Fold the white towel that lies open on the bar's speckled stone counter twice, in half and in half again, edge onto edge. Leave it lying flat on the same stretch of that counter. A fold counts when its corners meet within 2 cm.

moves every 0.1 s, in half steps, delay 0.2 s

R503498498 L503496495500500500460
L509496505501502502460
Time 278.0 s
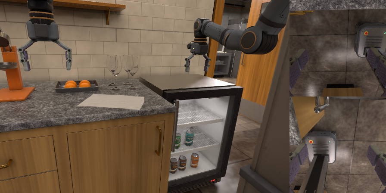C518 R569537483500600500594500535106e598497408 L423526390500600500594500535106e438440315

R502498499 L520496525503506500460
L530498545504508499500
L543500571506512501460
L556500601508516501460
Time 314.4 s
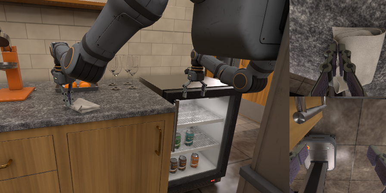C518 R569572483500600500594500535106e598532408 L415569435506600508559490580002e461516365

L478494504547500466500
L482496504534500476500
L491498502525498486500
L497496500512498493500
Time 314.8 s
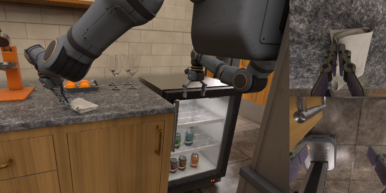C518 R569572483500600500594500535106e598532408 L412568436527589535553455572002e454512357

hold
hold
hold
hold
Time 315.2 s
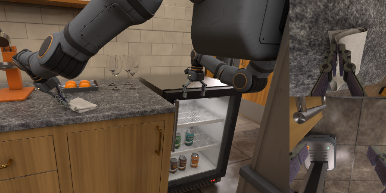C518 R569572483500600500594500535106e598532408 L410568436533583545549444567002e452511356

hold
hold
L506496498
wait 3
L503498498500500500514
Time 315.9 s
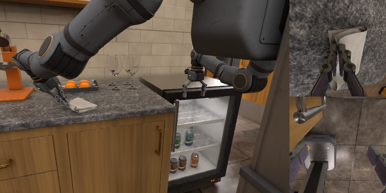C518 R569572483500600500594500535106e598532408 L411568436533583545549445567002e452511356

hold
hold
hold
hold
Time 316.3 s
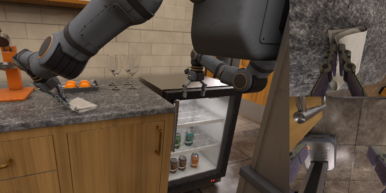C518 R569572483500600500594500535106e598532408 L410568436533583545549445567004e452511356

hold
L503494498
L497484490495500504500
L495468481489500509512
L517444464484500512500
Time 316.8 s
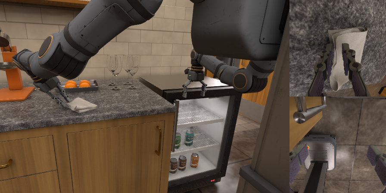C518 R569572483500600500594500535106e598532408 L411568436533583545549444567016e452511356

L552428449481500515500
L584438439480500516500
L595460436477502516500
L588484444478502514500
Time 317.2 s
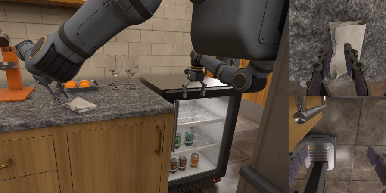C518 R569572483500600500594500535106e598532408 L412560431527589538552453571029e451512347

L571496455480502510500
L545500470488500507500
hold
hold
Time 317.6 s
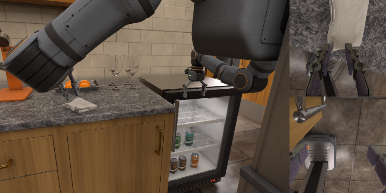C518 R569572483500600500594500535106e598532408 L427556421518595526557469576028e450513333

hold
hold
hold
hold
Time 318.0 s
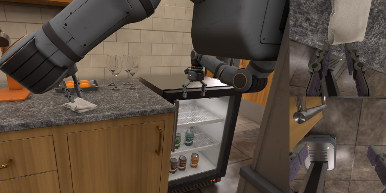C518 R569572483500600500594500535106e597532408 L430556419516596523557471577028e451512331

L502498499
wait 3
L508514504489500509485
L513532510478500514500
L518546516470500521500
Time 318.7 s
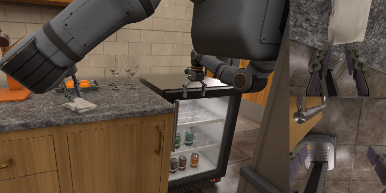C518 R569572483500600500594500535106e598532408 L430556419517596523557471577028e451512331

L516550518469500522500
L513546510478500517500
L508538504
L503528498
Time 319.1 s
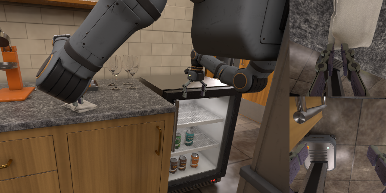C518 R569572483500600500594500535106e597532408 L431563422507599509559488580013e460522343

L502518496
hold
hold
L502488499
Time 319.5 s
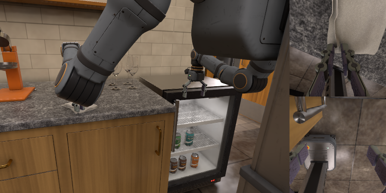C518 R569572483500600500594500535106e598532408 L432569422503600504559495580013e464525347

L502474499
L499454496
L497440492500502500540
L484430482503510495540
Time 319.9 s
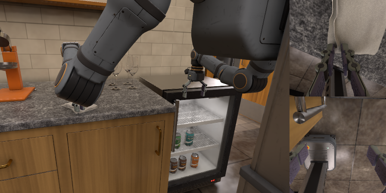C518 R569572483500600500594500535106e598532408 L432568422503600504559495580013e464525347

L469430476509522488540
L450434468516534482540
L438442467520544477540
L436448467524546476540
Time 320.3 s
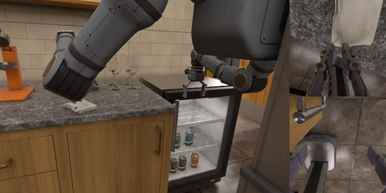C518 R569572483500600500594500535106e598532408 L430557420506600506563492577021e457520344

L439456471526546477534
L449466477526540482500
L460474481523532487500
L476484489517520492500
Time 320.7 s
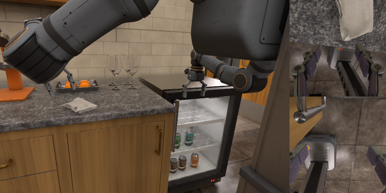C518 R569572483500600500594500535106e598532408 L417548414525595516580470552080e446506337

L489490493
hold
hold
hold
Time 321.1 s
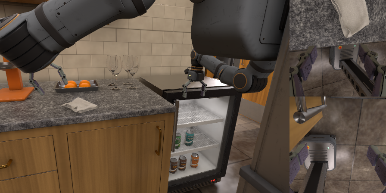C518 R569572483500600500594500535106e598532408 L412545413532592522584462539080e444503336

L502510522491490505460
L501522547483480511460
L503536579474466518460
L506544595470458523460
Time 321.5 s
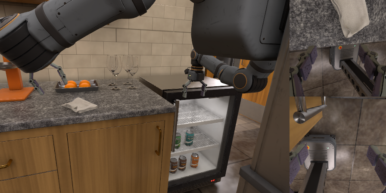C518 R569572483500600500594500535106e598532408 L412545413531593521583463541080e444504338

L507550596470454526460
L505552588472454529469
L506552566477458528500
L506548543483464526500
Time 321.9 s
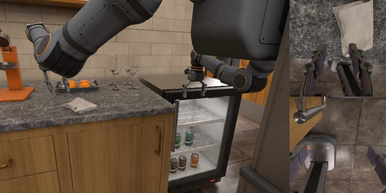C518 R569572483500600500594500535106e598532408 L412553428517598511575480563036e453510359

L506532523489476519500
hold
L503502500
hold
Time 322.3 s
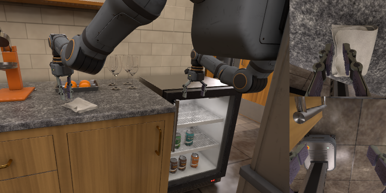C518 R569572483500600500594500535106e598532408 L413562438502600501560499580020e461511372

hold
L501512502500488500500
L501524504500476500500
L501532504500476500500
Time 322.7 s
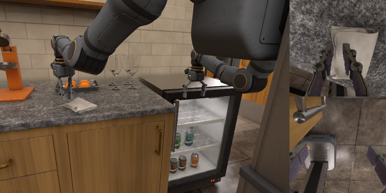C518 R569572483500600500594500535106e598532408 L413563438500600500559500581020e461511372

L501528502500486500481
L499516496
L499506493
L498500491
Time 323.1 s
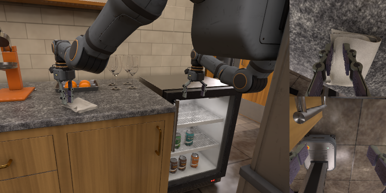C518 R569572483500600500594500535106e598532408 L412568439500600499549500587019e462511374

L498498491
hold
L501496494504500499500
L499494496518500491500
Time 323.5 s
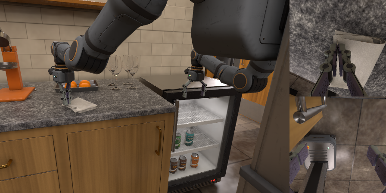C518 R569572483500600500594500535106e598532408 L412569438500600500549500587002e462511373

L494492492534500481500
L487490490547500473500
L481490492555500470500
L479492493555500470500
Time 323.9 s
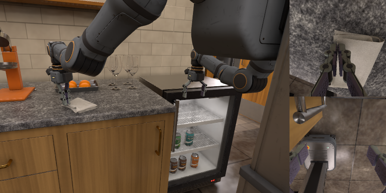C518 R569572483500600500594500535106e598532408 L411569437505600508549491587002e460512369

L481494495552500472500
L486496495540500479500
L492496496527500486500
hold
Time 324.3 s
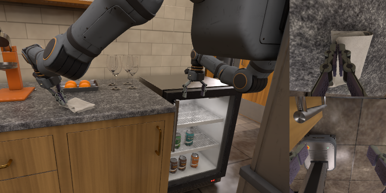C518 R569572483500600500594500535106e598532408 L408568436522590538544456578002e453511357

hold
hold
hold
L503490500508500497500
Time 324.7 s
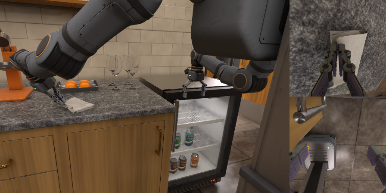C518 R569572483500600500594500535106e598532408 L406568436527583548541444572002e451510355

L504484502514500492500
L504478502520500490500
L505478503520500490500
L504484502514498492500
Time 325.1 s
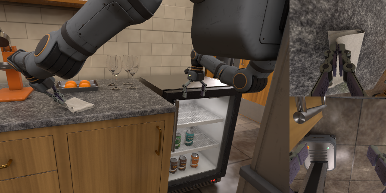C518 R569572483500600500594500535106e598532408 L406567436530580552539440570002e451510354

hold
hold
hold
L500498497513500495500
